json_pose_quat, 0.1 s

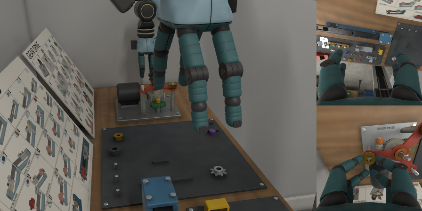R 345 -550 960, 0 0 -100, 21 98 0, 22, tips 19 -19 131, 19 19 131, -19 8 128, -19 -8 128. L 489 163 1156, 0 0 -100, 0 -100 0, 112, tips 19 66 131, 19 -66 131, -19 -66 131, -19 66 131. Base. Camera 627 473 1286, -28 -88 -39, -95 31 -2
{"right": {"position": [0.345, -0.550, 0.960], "rotation": [0.001, 0.104, 0.995, 0.000], "gripper": 0.022, "thumb": [0.019, -0.019, 0.131], "index": [0.019, 0.019, 0.131], "middle": [-0.019, 0.008, 0.128], "ring": [-0.019, -0.008, 0.128]}, "left": {"position": [0.489, 0.163, 1.156], "rotation": [0.000, -1.000, 0.000, 0.001], "gripper": 0.112, "thumb": [0.019, 0.066, 0.131], "index": [0.019, -0.066, 0.131], "middle": [-0.019, -0.066, 0.131], "ring": [-0.019, 0.066, 0.131]}, "base": [0.000, 0.000, 0.000]}

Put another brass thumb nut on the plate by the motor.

{"right": {"position": [0.339, -0.559, 0.958], "rotation": [0.000, 0.406, 0.914, 0.000], "gripper": 0.007, "thumb": [0.019, -0.013, 0.129], "index": [0.019, 0.009, 0.128], "middle": [-0.019, 0.009, 0.128], "ring": [-0.019, -0.009, 0.128]}}
